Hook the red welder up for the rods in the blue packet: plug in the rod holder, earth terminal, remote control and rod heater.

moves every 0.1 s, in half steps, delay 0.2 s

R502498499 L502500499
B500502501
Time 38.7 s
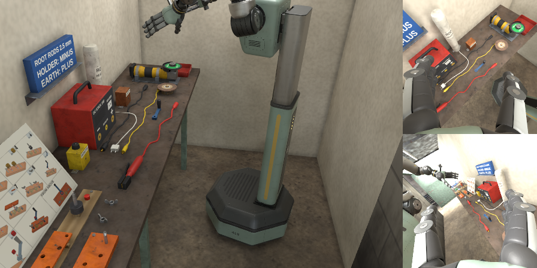C532 R490603752451507413422540548126t500425645i523574647m500574647r477574647e603604835 L462605627451573548580515558126t500576645i523426647m500426647r477426647e525515649

B500507503
B501514506
B501521510
B501528513
B501535516
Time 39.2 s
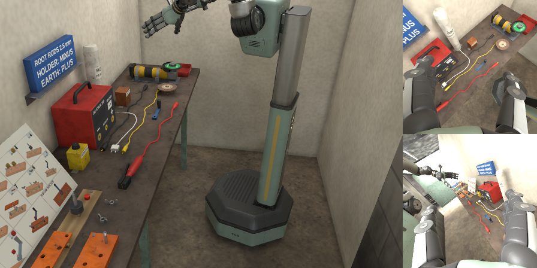C532 R488603748452506413421540547126t500425645i523574647m500574647r477574647e600604833 L461605623450573547579516559126t500576645i523426647m500426647r477426647e524515646

L500500492 B501541518
B501546521
B501551523
B501556526
B501561528
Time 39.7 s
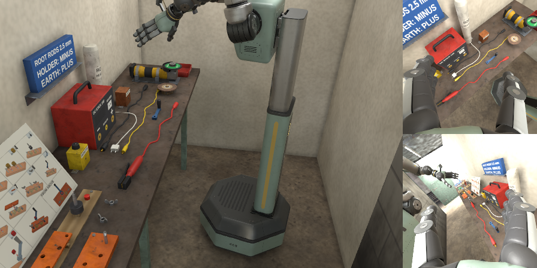C532 R475603721458507410418540541126t500425645i523574647m500574647r477574647e582604815 L457605594447573544575515565126t500576645i523426647m500426647r477426647e518515623

B502564529
B502567530
B501570532
B501571533
R505498497 B501572534
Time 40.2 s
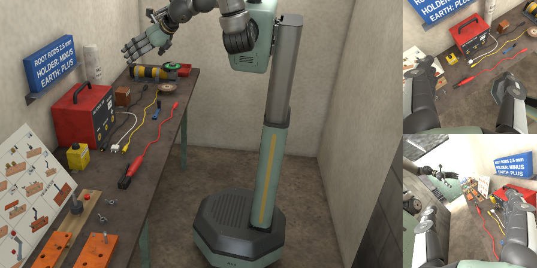C532 R458603676468507405414540532126t500425645i523574647m500574647r477574647e556604783 L453605549443573538567515572126t500576645i523426647m500426647r477426647e512515586

B501572533
B501573533
B501570532
B501569532
B501567531
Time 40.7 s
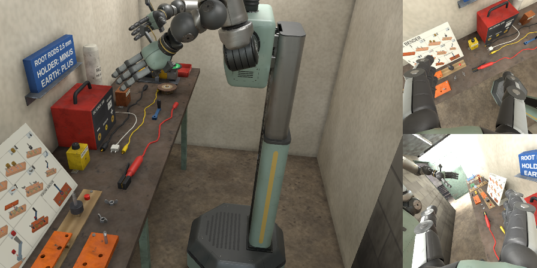C532 R445603623480507402411540521126t500425645i523574647m500574647r477574647e529604742 L457605496438573531558515580126t500576645i523426647m500426647r477426647e510515541

B502564530
B501560528
B501556526
B501552523
B502545520
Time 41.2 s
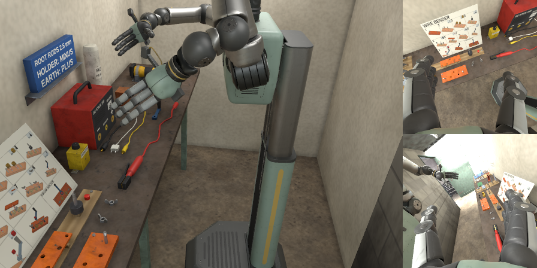C532 R439603575491507401409540511126t500425645i523574647m500574647r477574647e509604702 L465605450435573523548515586126t500576645i523426647m500426647r477426647e513515500

B501540518
B501533516
B501527513
B501520509
B501514506
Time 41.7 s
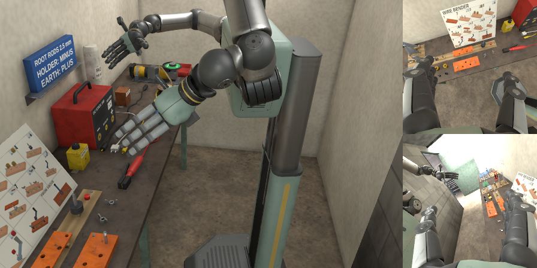C532 R439603544498507400408540504126t500425645i523574647m500574647r477574647e498604674 L473605421434573519542515589126t500576645i523426647m500426647r477426647e518515473

hold
hold
hold
hold
hold
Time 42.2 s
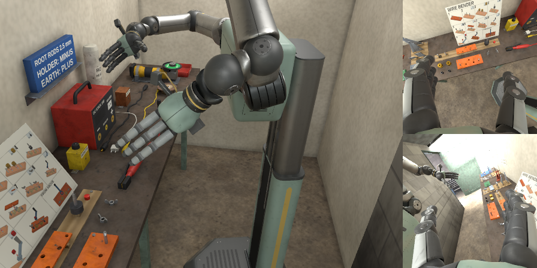C532 R438603538500507400408540503126t500425645i523574647m500574647r477574647e496604666 L475605416434573518541515590126t500576645i523426647m500426647r477426647e519515466

hold
hold
R502492499 L502494499
R502480500e498482500 L502480500e498482500
R503464503e498464500 L504462501e498464500
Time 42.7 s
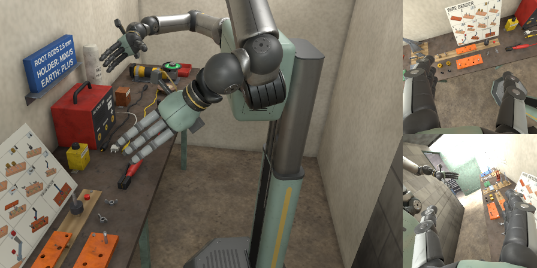C532 R439603538500507400408540503126t500425645i523574647m500574647r477574647e495604666 L475605416434573518541515590126t500576645i523426647m500426647r477426647e519515466

R504450501e498456500 L504450501e500456502
R504446499e496456499 L504446499e501458504
R503454497e496460499 L502454499e500460502
R502458499e496460499 L502460499e498460500
R502460499e498460500 L502462499e497460497
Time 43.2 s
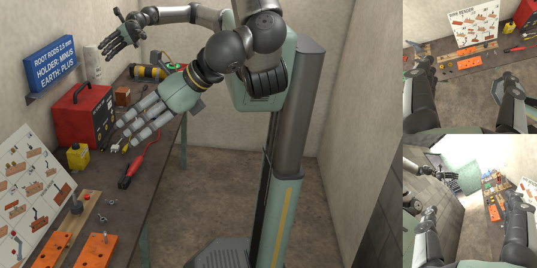C532 R439591539500507400408540503126t500425645i523574647m500574647r477574647e496595666 L475594416434573518541515590126t500576645i523426647m500426647r477426647e520506467

R502458500e498460500 L502458499e497460497
R502464499e498462500 L502462499e497460497
R502474499e498466500 L504474499e494464492
hold
L502500499
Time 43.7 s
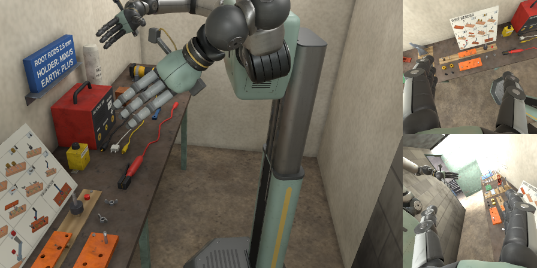C532 R438581539500507400408540503126t500425645i523574647m500574647r477574647e495584666 L475583416434573518541515590126t500576645i523426647m500426647r477426647e520495467

hold
hold
R504498501
Ri500501499r500501499
Ri500508497r500508497
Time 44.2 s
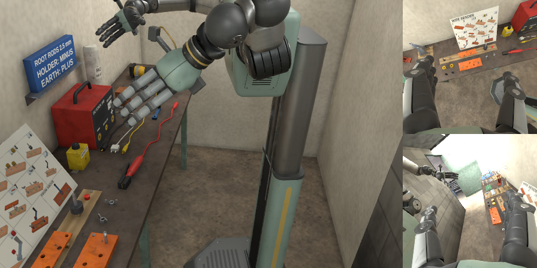C532 R438581538500507400408540503126t500425645i523574647m500574647r477574647e495582666 L475583416434573518541515590126t500576645i523426647m500426647r477426647e519493466

Ri500517492r500517492
Ri500524486r500524486
R502498499i500519488r500519488
Ri500513490r500513490
hold
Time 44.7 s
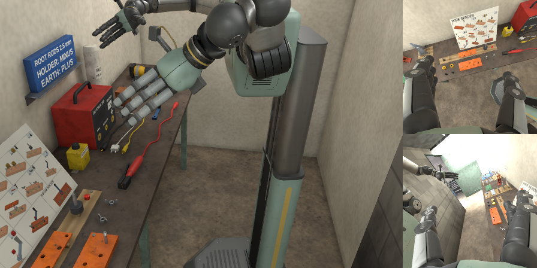C532 R438581539500507400408540503126t500425645i523593637m500574647r477593637e496582666 L475583416434573518541515590126t500576645i523426647m500426647r477426647e519493466

hold
hold
R503510503496498493500t500503500m500498500 L501508471498496485500t500497500i500503500m500503500r500503500
R502522507490496483500t500506500m500494500 L495518439493488469500t500494500i500506500m500506500r500506500
R497534512484492473500t500509500m500491500 L482522409489482456500t500491500i500509500m500509500r500509500
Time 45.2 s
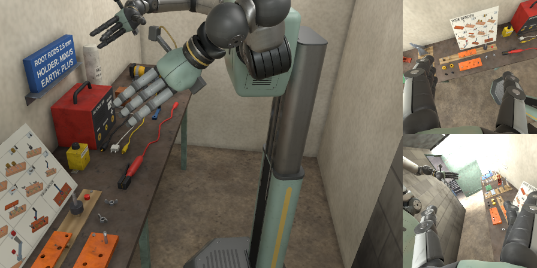C532 R439581539500506400408540503126t500424645i523602630m500574647r477602630e496582666 L475583416434573517541515590126t500576645i523426647m500426647r477426647e519493466

R495544513482490466500t500510500m500490500 L469522387483476446500t500490500i500510500m500510500r500510500e414542496
R497548514480488464500t500510500m500490500 L456518381477470446500t500490500i500510500m500510500r500510500e412550498
R500550515481486462500t500508500m500490500 L446510381471466451500t500492500i500511500m500511500r500511500e410558497
R502548515485484463500t500507499m500489499 L438502387465464458500t500494500i500511500m500511500r500511500e412564498
R504548516487482464500t500506499m500489499 L433498392460462463500t500494500i500511500m500511500r500511500e416572497
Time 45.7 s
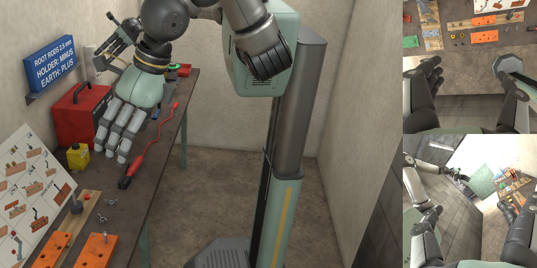C532 R438592542508490401424564487104t500438646i523602630m500560647r477602630e495589665 L468590388472596495527512596104t500562645i523440647m500440647r477440647e500502464

R506550516489482464500t500506500m500489500 L428498397453462467500t500493500i500511500m500511500r500511500e416582499
R504552516491482465500t500507500m500490500 L426500402447462472500t500492500i500511500m500511500r500511500e418592497
R504554516494478466500t500508500m500489500 L430500412444464475500t500492499i500511500m500511500r500511500e424598499
R506558516497476464500t500509500m500489500 L438502420440466476500t500491499i500505500m500505500r500505500
R506556516503476466500t500509500m500488500 L450504431440470478500t500490500i500505500m500505500r500505500
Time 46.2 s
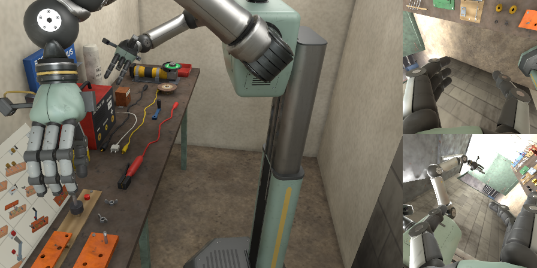C532 R438606547519475405454583469080t500446645i523602630m500543646r477602630e493599662 L450590358513588455502545589078t500554646i523457647m500457647r477457647e478521462

R510558517507474467500t500509500m500488500 L459508442438474478500t500490500i500504500m500504500r500504500
R510556519512474468500t500509500m500489500 L471508453435478479500t500490500
R510558519518474472500t500509500m500495500 L478510465435480479500t500492499i500506499m500506499r500506499
R510556519521474474500t500509500m500496500 L485508480434484477500t500500499i500501500m500501500r500501500
R510556517526476478500t500510499 L490510489434488475500t500499500
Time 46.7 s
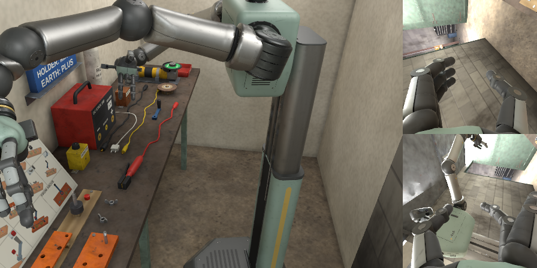C532 R439622552532473409490594468051t500458645i523602630m500527647r477602630e490607657 L438591341544547423498586551059t500541645i523464647m500464647r477464647e463552461

R508554517530478481500t500511499 L493512504435494473500t500499500
R508552518533478484500t500504499m500493498 L494512515433498470500t500498500
R510550517536480487500t500515496i500498502m500475491r500498502 L494512530436504469500
R508550517538484489500t500502500i500500499m500501500r500500499 L495514542436508469500
R508550518540486490500t500503501 L494516556436512469500
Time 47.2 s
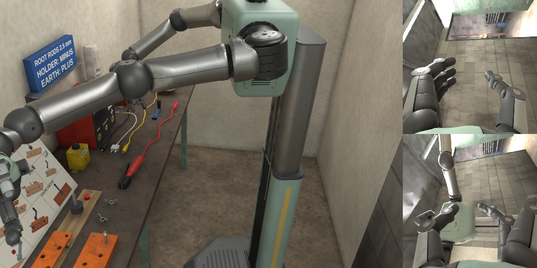C532 R441638557547489412514599495033t500470644i523602630m500521645r477602630e480600652 L434593341553484417519598494055t500538645i523465647m500465647r477465647e461590459

R508548517542488490500i500502498m500513504r500502498 L492518564438516469500
R508548517543490493500i500502498r500502498 L489522576438520469500
R508548517543494494500 L489522584440524470500
R506546516542498496500 L487524592444528469500
R506544516542500496500 L487524600444532469500
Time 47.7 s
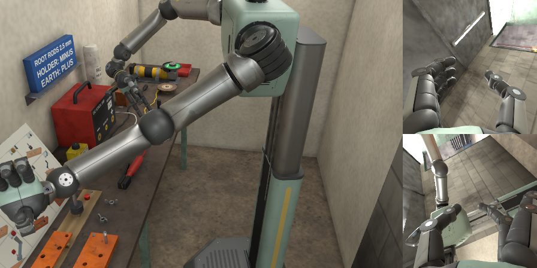C532 R443652562556516419522592533031t500474645i523599632m500523646r477599632e469586646 L430598359529429436538570439055t500538645i523465647m500465647r477465647e475625459

R504546517544504497500i500503498r500503498 L486524610444536469500
R502548517544506497500 L485524616446538470500
R502546517542510496500i500504496r500504496e490498489 L486522620449538472500
R500544515540514498500e502512499 L487520621449540472500
R500544516538518497500i500502498r500502498e503510505 L490518626451540475500
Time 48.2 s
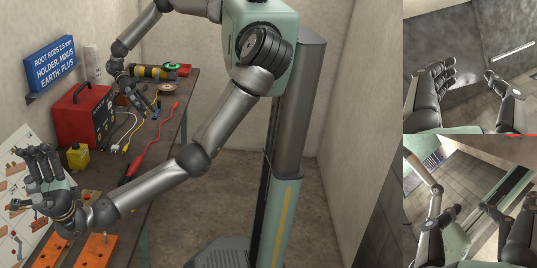C532 R443666567555545429527571565031t500474645i523600631m500523646r477600631e465577641 L423605388490404476524521405055t500538645i523465647m500465647r477465647e501649455

R497544518538520497500e499508504 L494516629451542475500
R494544517535522499500 L496516627452540477500
R494544515533526498500 L501518626452540479500
R492540514532530498500 L505518625452540479500
R490540516530532497500 L511518627450540479500e516454413
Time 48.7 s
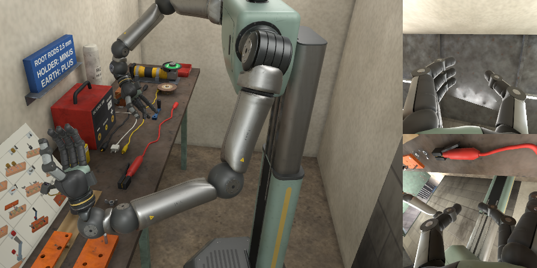C532 R442679571544566439543544579031t500474645i523603629m500523646r477603629e466580643 L420611423467409525486478403055t500538645i523465647m500465647r477465647e523653439

R488538515527534499500 L517522628447540480500e502442414
R486536515525534498500 L519524625447540482500e489432413
R484536512521536497500 L522530621445540482500e478424416
R483534510519538499500 L523536618441538481500
R484534512519538497500 L523542609439534480500
